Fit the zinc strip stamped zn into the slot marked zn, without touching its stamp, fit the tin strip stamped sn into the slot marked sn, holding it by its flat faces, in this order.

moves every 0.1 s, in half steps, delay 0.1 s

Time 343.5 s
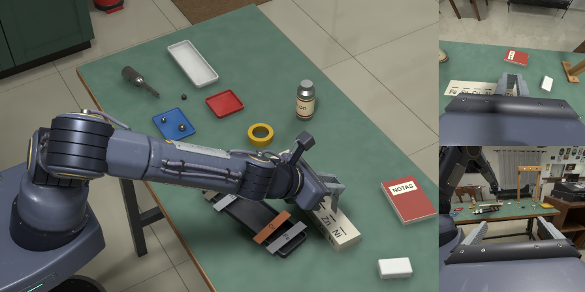C547 R391747366594507534534493406110e303685388 L546766468572557538547500412019e438692430

L500520502
L500524502
L500522502500498500500
L498516502
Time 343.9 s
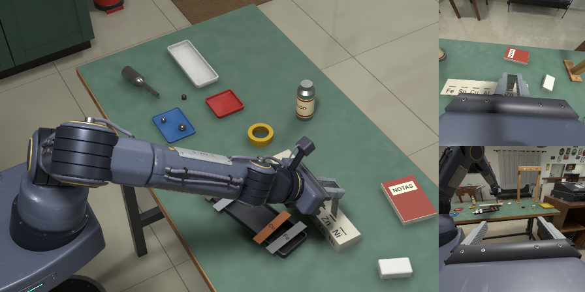C547 R391747366594507534534493406110e303685388 L547770468572557538547500412019e440695428

L498510502
L498508502
L500508502
hold
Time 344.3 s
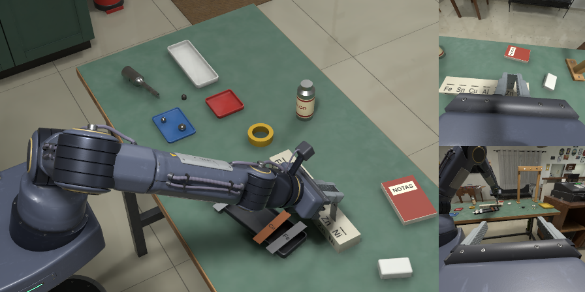C547 R391747366594507534534493406110e303685388 L546773468572557539547500412019e441697426

hold
hold
L498504502
L498512502
L500518502
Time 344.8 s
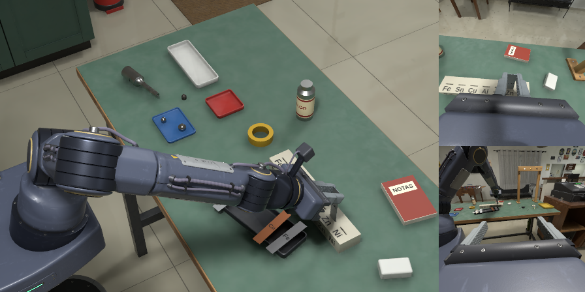C547 R391747366594507534534493406110e303685388 L546775468572557539547500412019e441698425

L500520502
L500516502
L500512502
L498506502
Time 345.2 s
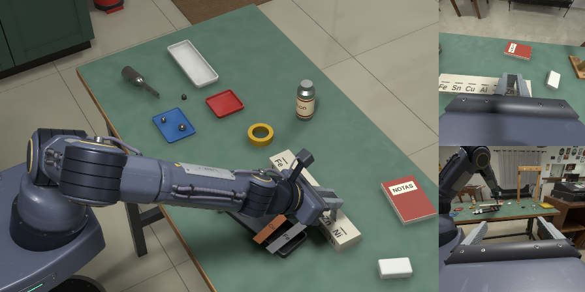C547 R391747366594507534534493406110e303685388 L547778468572558539547500412019e443701424

hold
hold
L500502502
L500502502500500502510
L500502502500500500508
